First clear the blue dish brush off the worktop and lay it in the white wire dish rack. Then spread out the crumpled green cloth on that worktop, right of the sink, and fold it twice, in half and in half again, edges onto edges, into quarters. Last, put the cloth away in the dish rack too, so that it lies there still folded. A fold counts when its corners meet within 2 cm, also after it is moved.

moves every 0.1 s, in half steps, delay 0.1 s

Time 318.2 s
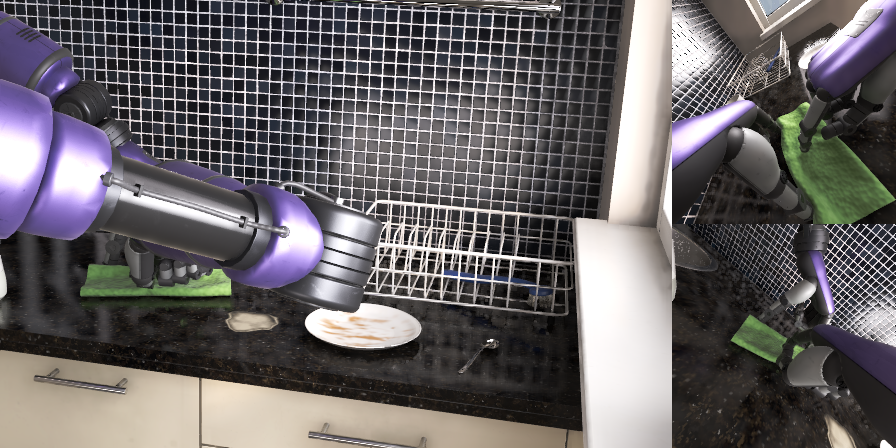C516 R427650646500597522505478597000t558637665i551692712m510570612r483566603l461566596e498574499 L420641686500600493401499489121t526519716i527318717m511424630r482429616l463432605e279506699

Ri500500501 L497504490
L496508493
L496506497
Ri500499500
hold
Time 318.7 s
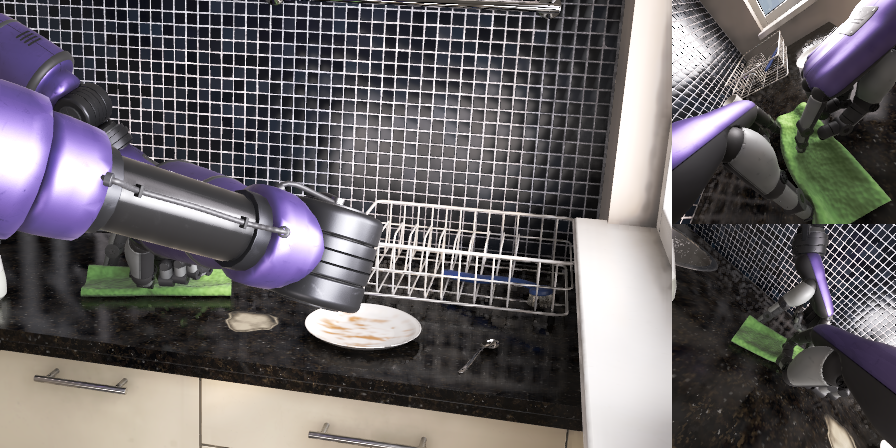C516 R427650646500597523505477597000t558637665i551693713m510570612r483566603l461566596e498574499 L420643685500600493401499489121t526519716i527318717m511424630r482429616l463432605e280507699

L496498497
Ri499499500
hold
hold
hold
Ri500498500
hold
hold
hold
hold
hold
Ri500499501
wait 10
Ri501499500
hold
hold
Ri500500501
hold
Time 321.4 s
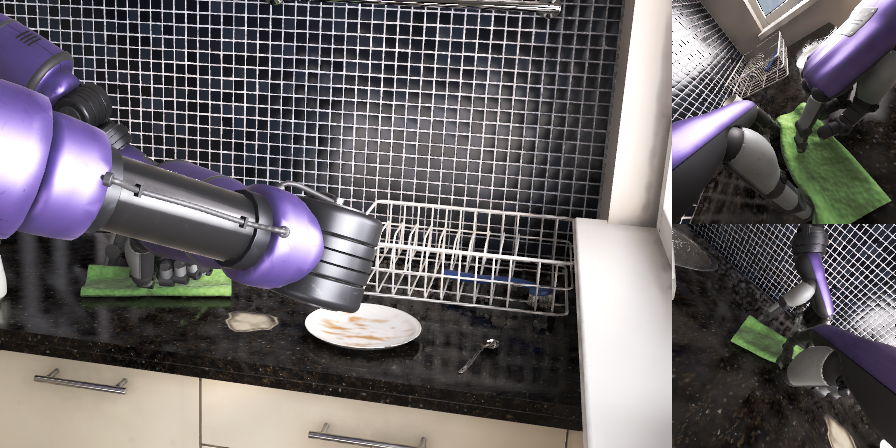C516 R427650646501597522505478597000t558637665i551692712m510570612r483566603l461566596e498574499 L420643684500600493401499489121t526519716i527318717m511424630r482429616l463432605e280507699

hold
hold
L497500499
L497502499
R497502495 L496502500
R498502492i499499500
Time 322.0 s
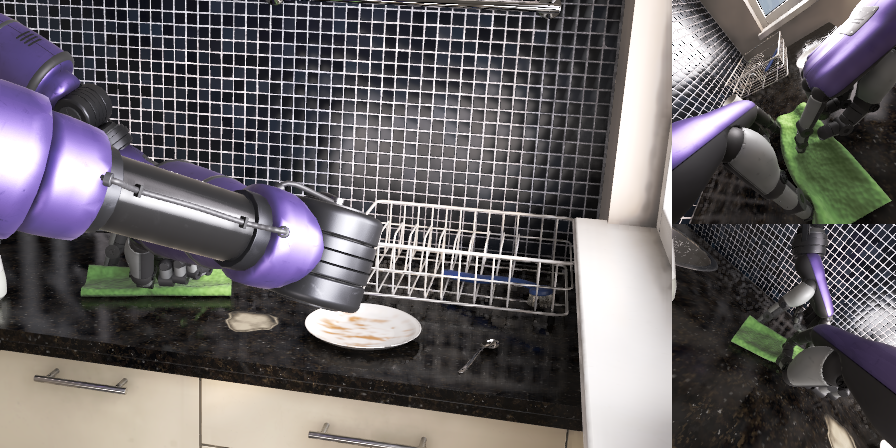C516 R427650646501597523505477597000t558637665i551693713m510570612r483566603l461566596e498574499 L420643684500600493401499489122t526519716i527318717m511424630r482429616l463432605e281507699

R499502489 L495500498
R499500489i499497500
R501500488
R499500489 L497498499
R499500489
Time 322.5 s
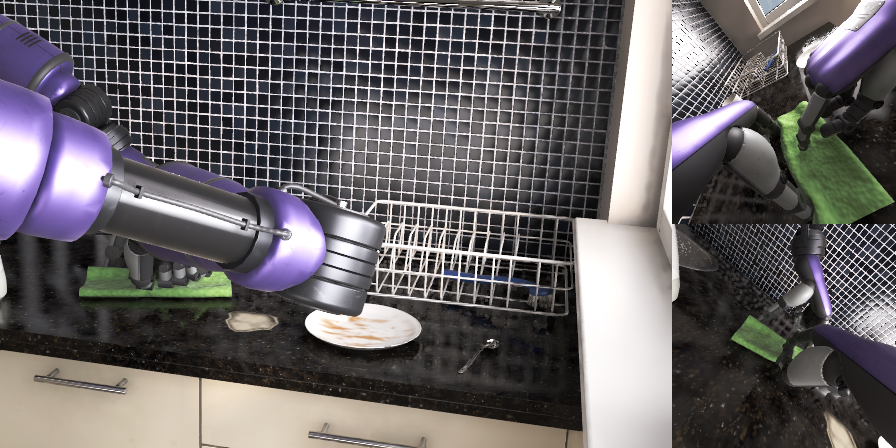C516 R427650644501597523505477597000t558637665i550692712m510570612r483566603l461566596e499574497 L420644684500600493401499489122t526519716i527318717m511424630r482429616l463432605e280507699

R499500489i500499500
R498500492
hold
Ri500499501
hold
Lt500499500
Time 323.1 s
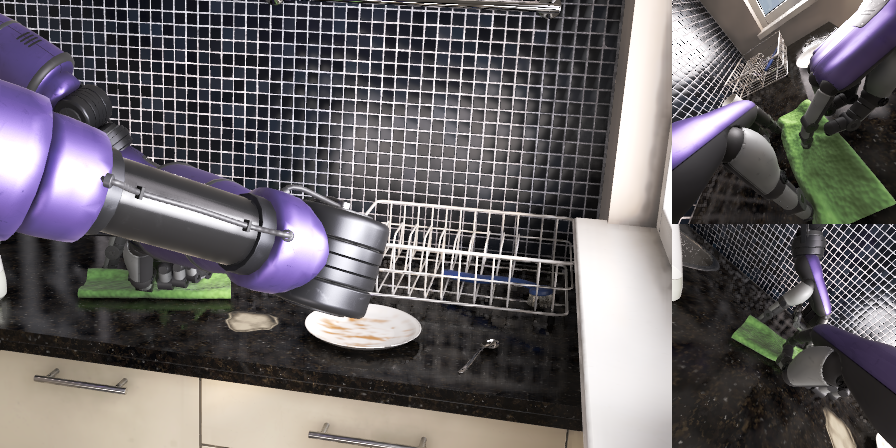C516 R427650642501597522505478597000t558637665i550692712m510570612r483566603l461566596e500574496 L420644684500600493401499489122t526519716i527318717m511424630r482429616l463432605e281507699

hold
Ri501499501
Lt500499500
hold
Lt500499500
Lt500498500
Ri500499500 Lt501496501
hold
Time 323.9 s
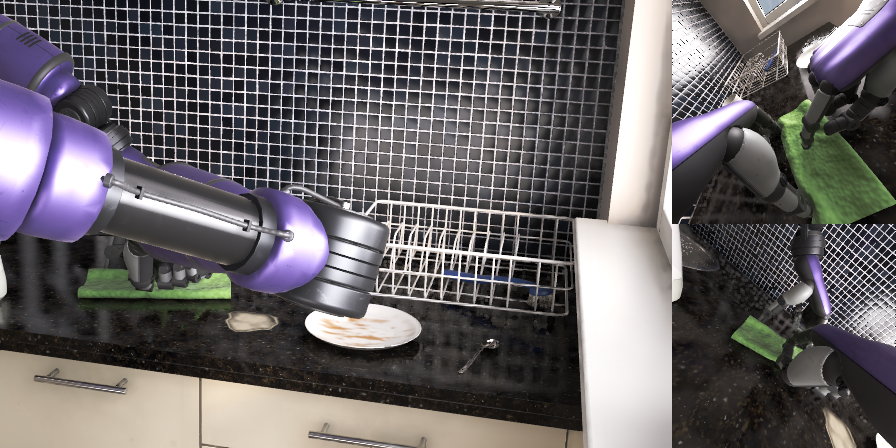C516 R427650642501597523505477597000t558637665i551692713m510570612r483566603l461566596e500574496 L420644684500600493401499489118t527516716i527318717m511424630r482429616l463432605e280507699

hold
Lt500499500
Ri499499500
hold
Lt500501500
Lt500504500
Ri500498501 Lt500505500
hold
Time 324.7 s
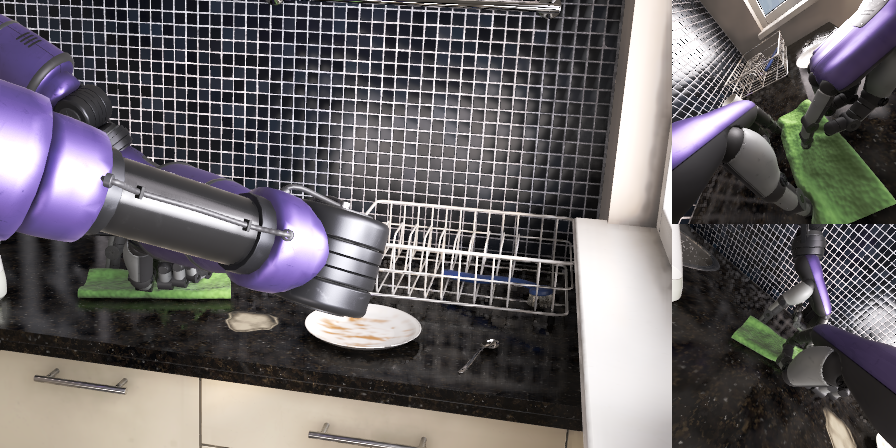C516 R427650642501597522505478597000t558637665i550693712m510570612r483566603l461566596e500574496 L420644684500600493401499489119t527517717i527318717m511424630r482429616l463432605e280507699

Lt500501500
hold
hold
hold
hold
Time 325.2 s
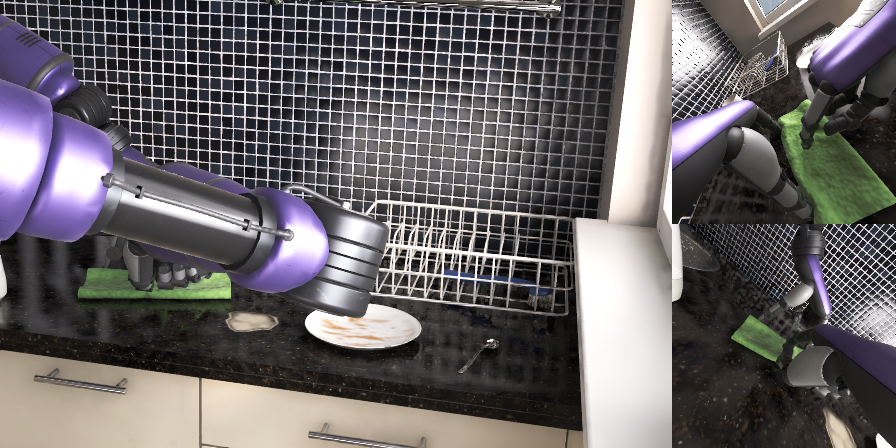C516 R427650643501597523505477597000t558637665i550692712m510570612r483566603l461566596e500574496 L420644684500600493401499489121t527518716i527318717m511424630r482429616l463432605e280507699

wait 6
Ri500498501
hold
hold
R499490498 L496494509
R502480495 L494490519
R514470488496504500500 L495486516
R527466482491508500500i500501500 L493486508
R542460473488512502500i500501499 L496482505
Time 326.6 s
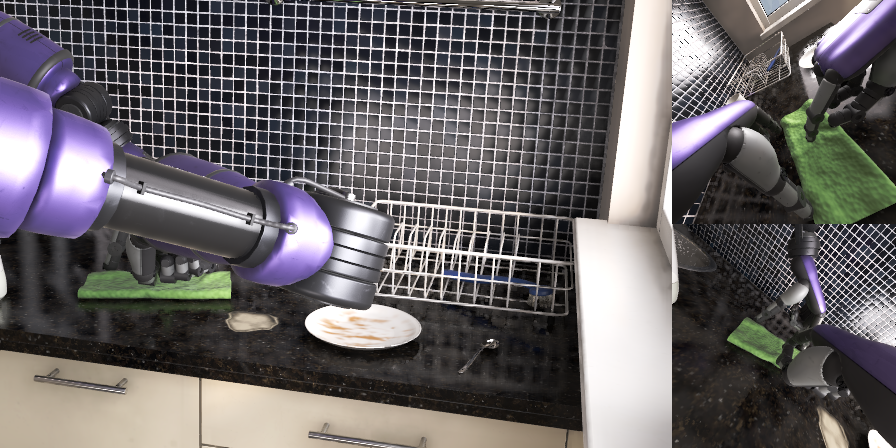C516 R430645640501598520508480598000t558637665i550691713m510570612r483566603l461566596e502570496 L420641688500600493401500489121t527518716i527318717m511424630r482429616l463432605e279505699

R557456466486516503500i500501499 L496478505
R562450463484518504500 L496478505
R561448461483516502500i500501500e524452485 L495478503
R559450462482516500500e522454486 L495478503
R556454464482516500500e518456491 L496478505
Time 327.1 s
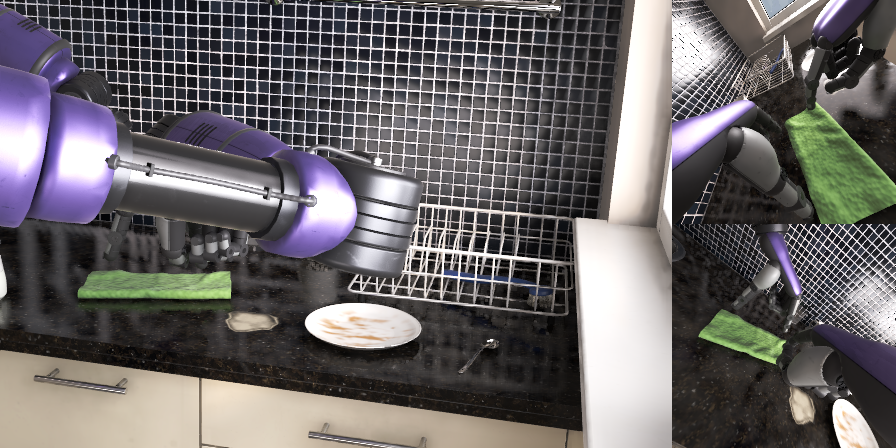C516 R446633630500600509524491597000t558637665i551692712m510570612r483566603l461566596e509558490 L420636689501600493401500489121t527518716i527318717m511424630r482429616l463432605e277503698

R546464471485512501500 L495482503
R533472481489508501500 L495488503
R514486488 L496494500
R503494496496502497500
hold
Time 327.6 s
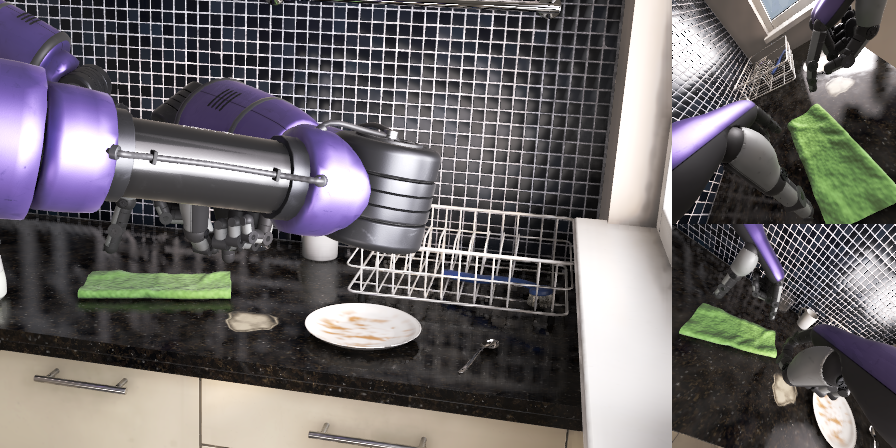C516 R454627625499600502531499595000t558637665i550692712m510570612r483566603l461566596e512552489 L420634690500600493401499489121t527518716i527318717m511424630r482429616l463432605e277502697

hold
hold
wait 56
Rt500499502
Rt498480522i498498502m499498514r500500501
Rt492445546i494493505m499509558r500500503l501500501
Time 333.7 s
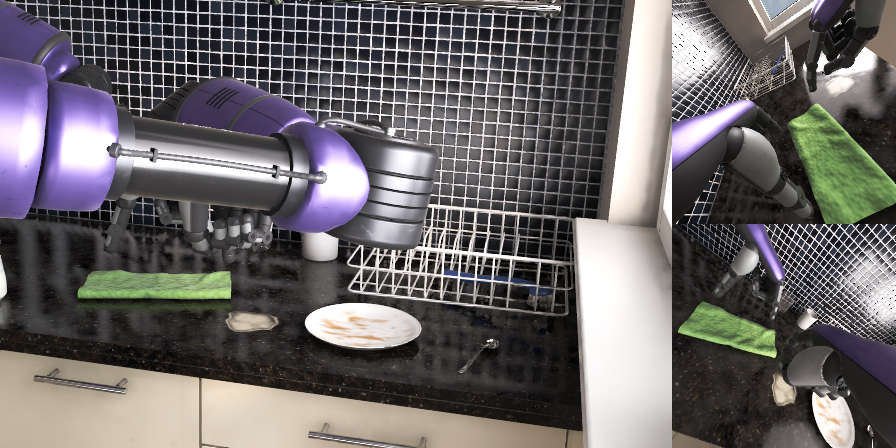C516 R454627625500600501531499595000t558636666i550692712m510570612r483566603l461566596e512552489 L420634690500600493401499489121t527518716i527318717m511424630r482429616l463432605e277502697

Rt478380552i492491505m500554595r500501506l501500503
Rt476371530i493489505m502610587r500503510l502501505
Rt479413508i497496502m502600547
Rt488456494m502559510r500502505
Rt494483495m501519499r500501503l501501502
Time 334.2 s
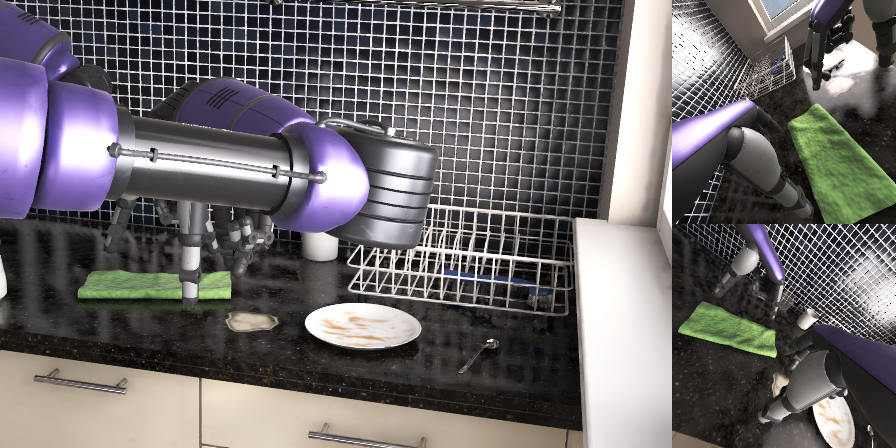C516 R454627625500600501531499595156t531495720i542682719m511673720r483569613l463567601e512552489 L420634690500600493401499489121t527518716i527318717m511424630r482429616l463432605e277502697

Rr500501502l501501502
hold
R499498498t499509501i500496500m500494500l500501502 L495498496
R506496499t499518501i500489500m500488500 L498500479502502499500
R513494502500498500500m500488500 L499502460504502500500
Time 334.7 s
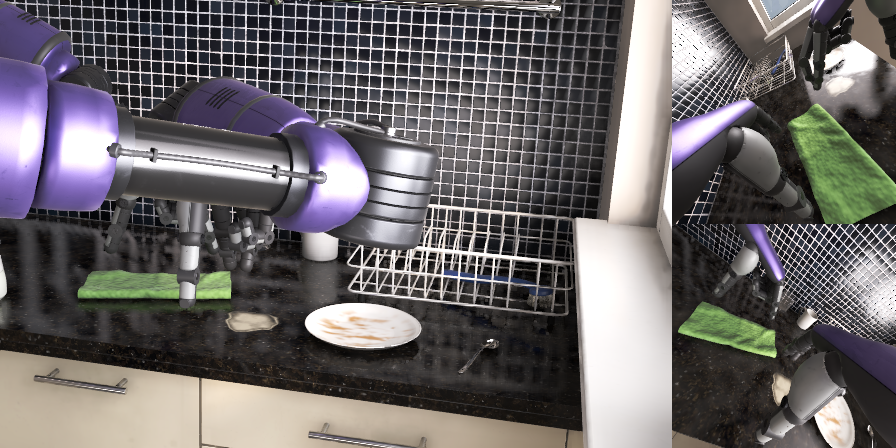C516 R454627625500600501531499595163t527487717i541675721m511679719r483570615l463568603e512552489 L420634689500600493401499489121t527518716i527318717m511424630r482429616l463432605e277502697

R520490503t500512500m500488500 L502506438507502501500
R524490503500496500500t500514500i500493499m500488500 L502508427507504501500
R525490505t500515500i500489500m500488500 L502508427507504501500
R522490504500498500500t500514500i500488500m500488500 L503508433504504500500
R513492502t500512500i500489500m500488500 L502512452
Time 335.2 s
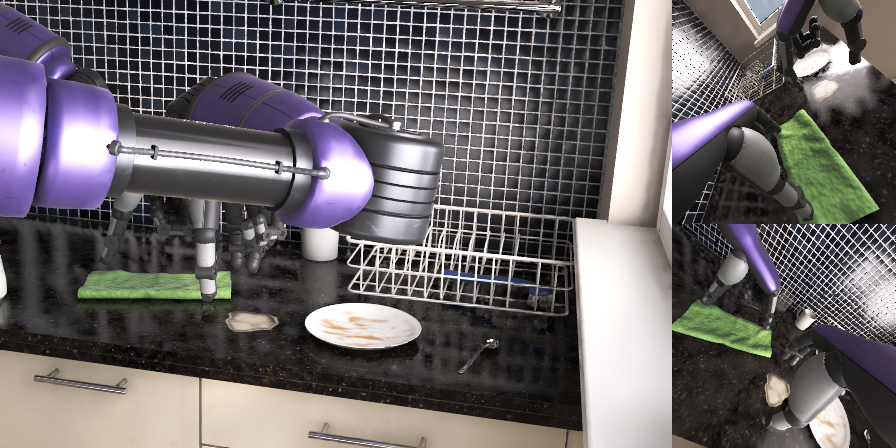C516 R461625627499600501528500596121t526513717i541660720m511659719r483570615l463568604e513549487 L421636673499600500400499491121t527518716i527318717m511424630r482429616l463432605e283505699

R505494502t500510500i500489500m500488500 L498516470499502498500
R500498500502500499500t500509500i500488500m500488500 L497520486
R500498500t500509500i500488500m500488500 L496524493
R499498498t500508500i500488500m500488500 L496522497
Rt500508500i500488500m500488500 L496518500e541494506
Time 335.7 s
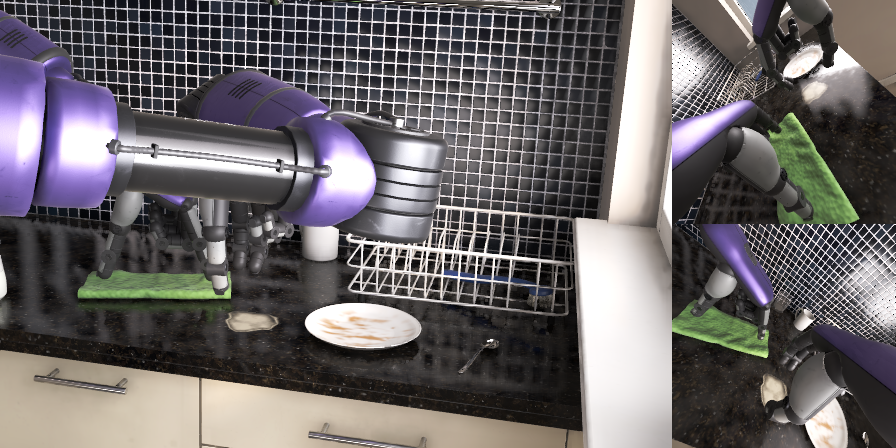C516 R462624627500600501527499596087t526528717i541642720m511640719r483570615l463568604e514549486 L422641667499600500400499492121t527518716i527318717m511424630r482429616l463432605e286508701

Rt500508500i500488500m500488500 L496510500
Rt500508500i500488500m500489500
Rt500507500i500495500m500495500
Rt500502500i500495500m500497500
Rt500502500 Lt499500500
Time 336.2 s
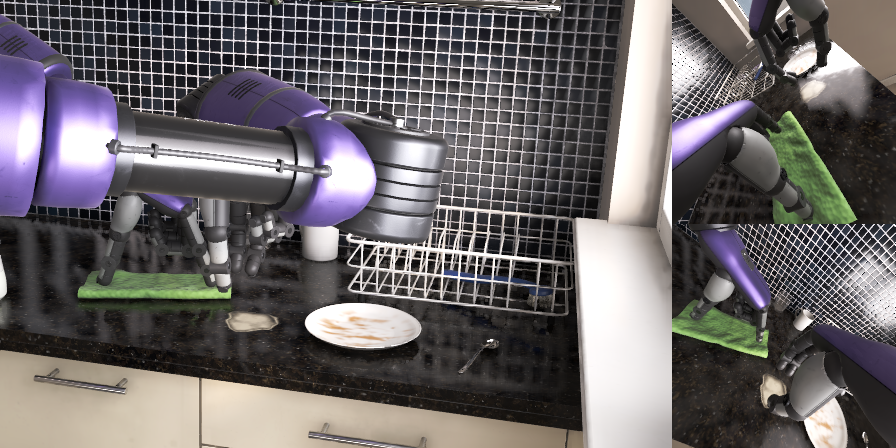C516 R462624627500600501527499596060t526539717i541626720m511624719r483570615l463568604e514549486 L422643667500600500400500492122t527519716i527318717m511424630r482429616l463432605e286507701

Rm500498500
Rt501507499i500496499m500495499r500501496l501501497
Rt500502500i500498500m500499500r500501500l501500500 L499502503500504500500
Rt500500501i500501500m500501500r500500501l500500501 L507502505500512500500
Rt499497501 L516502510501518502500
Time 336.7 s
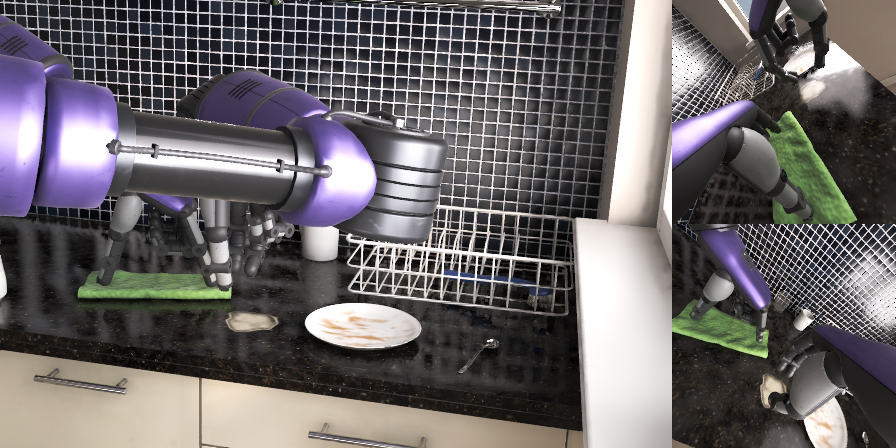C516 R462624627500600501527499596052t527543717i541621719m511621719r483571614l463568603e514549486 L422643668500600500400500494122t526520716i526318717m511424630r482429616l463432605e288506701

Ri500501500l500500501 L524504512499524503500
L525502514500526500500
L519502515500520500500t500498501e616426484
L513504511501514502500
L511504508501512502500
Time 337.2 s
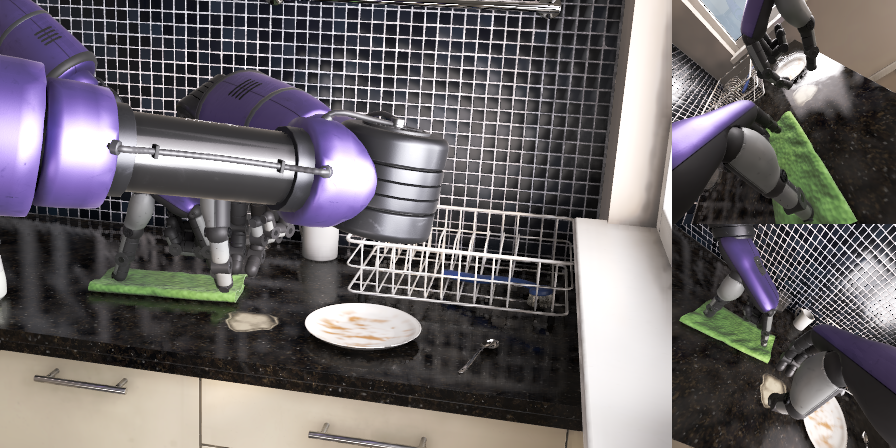C516 R462624627500600501527499596056t526541718i541623719m511623719r483570616l463568604e514549486 L428643670500600499401500515123t527520716i526318717m511424630r482429616l463432605e307488698

L511502508503512501500t499497501
L515504510503512501500
L513504511501514502500t499497501e674420436
L515500512503516501500i500501500
L516502510503516501500t498496501i500502500e624474456
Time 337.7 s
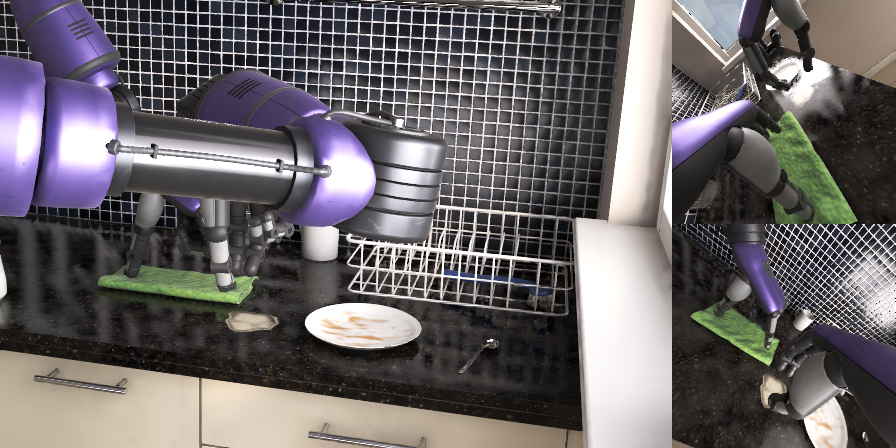C516 R462624627500600501527499596056t526541718i541623719m511623719r483570616l463568604e514549486 L433643673500600499404500528122t527520716i527318717m511424630r482429616l463432605e333469687

L519504510503520501500e597502474
L523502513501524502500i500502500e578522489
L523498513500524500500i500503501e561526495
L518492513500520500500i500505502e548524497
L511474508502512499500i500506502e529510496
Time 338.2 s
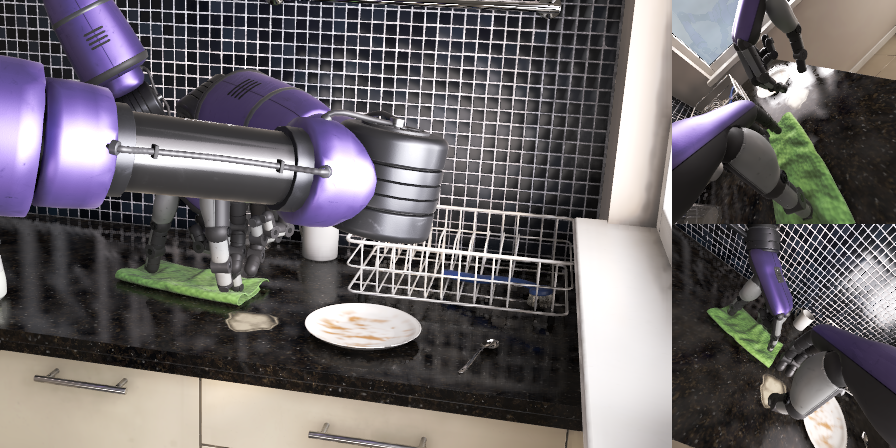C516 R462625627500600501527499596056t526541718i541623719m511623719r483570616l463568604e514549486 L439642676499600499412500547118t526517716i527322718m511424630r482429616l463432605e344469684

L501456502i500506502e515492490
L499450498t501501500i500499500e508484489
L499456498t501502499i500493498e514488488
L498474501i500491498e525500491
L498492501e534510496
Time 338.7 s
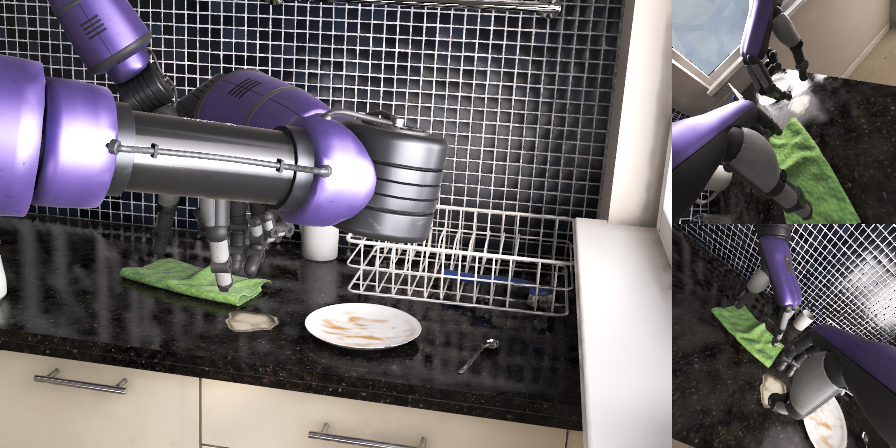C516 R462624627500600501527499596056t526541718i541623719m511623719r483570616l463568604e514549486 L440632676500600500413500550119t526519716i527322719m511424630r482429616l463432605e339463682

Le538516498
hold
hold
Li502499500m499500506
Li506498500m498499530
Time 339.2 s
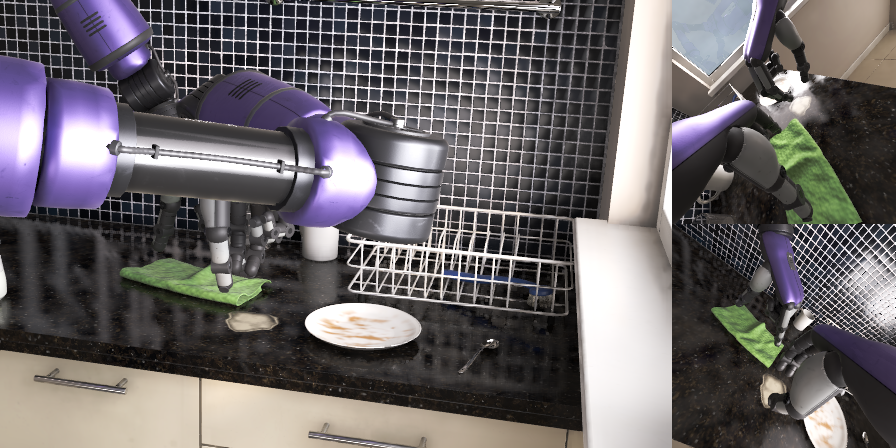C516 R462624627500600501527499596056t526541718i541623719m511623719r483570616l463568604e514549486 L440632676500600500413500550121t526518716i527319718m511424630r482429616l463432605e340463682

Li511498501m497467569
Li511499500m500415578
Li509499500m502399554
Lm503427519
Lm502468501
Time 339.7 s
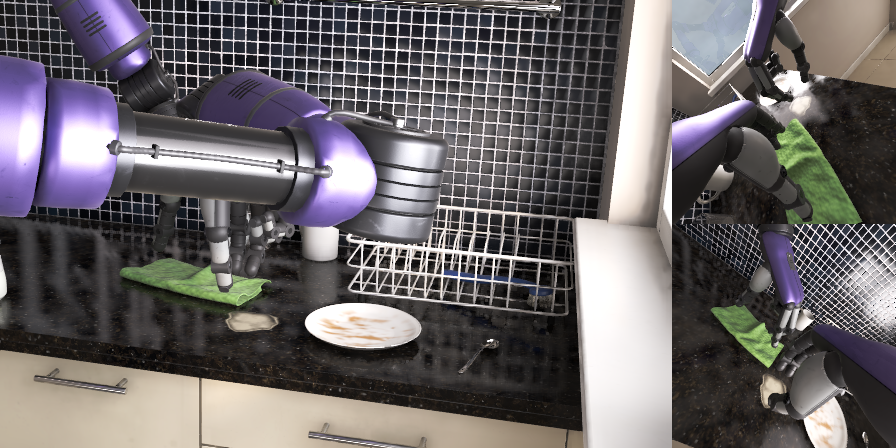C516 R462624627500600501527499596056t526541718i541623719m511623719r483570616l463568604e514549486 L440632676500600500413500550164t526518716i540322720m510334720r482429616l463432605e340463682

hold
hold
R498498501t500503500i500499500m500499500 L489496501500492500500t500495502i500500499m500502500
R499500503t500507500i500495500m500495500 L483492502500484500500t500483502i500508500m500511500e497512508
R497500504 L475488504500478500500t500482501i500509499m500512500e478512514
